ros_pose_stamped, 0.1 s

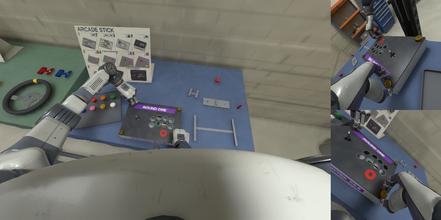R 272 -68 77, 0 1 -100, 99 -14 0, 21, tips 15 30 124, 24 65 126, 6 66 125, -10 41 57, -22 41 52. L 533 195 76, 0 0 -100, 58 82 0, 21, tips 17 -30 124, 25 -66 125, 6 -66 125, -9 -40 58, -22 -41 53. Base. Head -3 62. Camera 115 -3 728, 47 -2 -88, -5 -100 0
right_pose: {position: {x: 0.2724, y: -0.0678, z: 0.0768}, orientation: {x: -0.754, y: -0.657, z: -0.002, w: 0.003}}
right_gripper: {position: 0.0209}
right_thumb: {thumb_x: 0.0150, thumb_y: 0.0297, thumb_z: 0.1239}
right_index: {index_x: 0.0243, index_y: 0.0653, index_z: 0.1258}
right_middle: {middle_x: 0.0061, middle_y: 0.0660, middle_z: 0.1252}
right_ring: {ring_x: -0.0096, ring_y: 0.0413, ring_z: 0.0565}
right_little: {little_x: -0.0221, little_y: 0.0407, little_z: 0.0518}
left_pose: {position: {x: 0.5331, y: 0.1951, z: 0.0763}, orientation: {x: 0.304, y: 0.953, z: -0.001, w: 0.003}}
left_gripper: {position: 0.0207}
left_thumb: {thumb_x: 0.0166, thumb_y: -0.0300, thumb_z: 0.1238}
left_index: {index_x: 0.0246, index_y: -0.0657, index_z: 0.1254}
left_middle: {middle_x: 0.0063, middle_y: -0.0657, middle_z: 0.1252}
left_ring: {ring_x: -0.0092, ring_y: -0.0404, ring_z: 0.0577}
left_little: {little_x: -0.0219, little_y: -0.0406, little_z: 0.0526}
base: {forward: 0.0000, left: 0.0000, turn_left: 0.000}
head: {pan: -0.050, tilt: 1.080}

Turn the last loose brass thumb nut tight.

right_pose: {position: {x: 0.2724, y: -0.0679, z: 0.0768}, orientation: {x: -0.629, y: -0.778, z: 0.001, w: 0.000}}
right_gripper: {position: 0.0236}
right_thumb: {thumb_x: 0.0153, thumb_y: 0.0281, thumb_z: 0.1238}
right_index: {index_x: 0.0241, index_y: 0.0664, index_z: 0.1256}
right_middle: {middle_x: 0.0061, middle_y: 0.0680, middle_z: 0.1252}
right_ring: {ring_x: -0.0098, ring_y: 0.0415, ring_z: 0.0564}
right_little: {little_x: -0.0213, little_y: 0.0408, little_z: 0.0518}
left_pose: {position: {x: 0.5319, y: 0.1952, z: 0.0763}, orientation: {x: 0.133, y: 0.991, z: -0.001, w: -0.002}}
left_gripper: {position: 0.0215}
left_thumb: {thumb_x: 0.0167, thumb_y: -0.0291, thumb_z: 0.1238}
left_index: {index_x: 0.0241, index_y: -0.0642, index_z: 0.1249}
left_middle: {middle_x: 0.0064, middle_y: -0.0665, middle_z: 0.1252}
left_ring: {ring_x: -0.0095, ring_y: -0.0409, ring_z: 0.0579}
left_little: {little_x: -0.0216, little_y: -0.0412, little_z: 0.0527}
base: {forward: 0.0000, left: -0.0001, turn_left: 0.000}
